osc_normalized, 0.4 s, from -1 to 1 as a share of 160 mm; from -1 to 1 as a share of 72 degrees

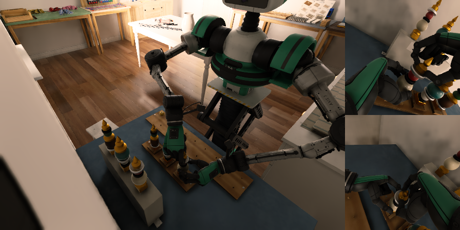R 494 111 131, -14 23 -96, 80 59 3, 9, tips 16 29 107, 19 64 109, 7 43 65, -10 41 58, -21 41 53. L 496 116 74, 31 -89 -33, -94 -33 1, 38, tips 16 -17 124, 24 -70 125, 5 -70 125, -10 -43 56, -22 -42 51. Base. Camera 797 381 702, -50 -56 -66, -75 66 1

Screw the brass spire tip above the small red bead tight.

[0.000, 0.000, 0.000, 0.000, 0.000, 0.000, 0.81, -0.033, -0.087, 0.039, 0.000, 0.100, 0.056, 0.000, 0.000, 0.012, 0.000, 0.000, 0.000, -0.001, -0.006, 0.005, 0.000, 0.000, 0.000, 0.000, 0.000, 0.000, 0.51, 0.000, 0.000, 0.000, 0.000, 0.000, 0.000, 0.000, 0.000, 0.000, 0.000, 0.000, 0.000, 0.000, 0.000, 0.000, 0.000, 0.000, 0.000]
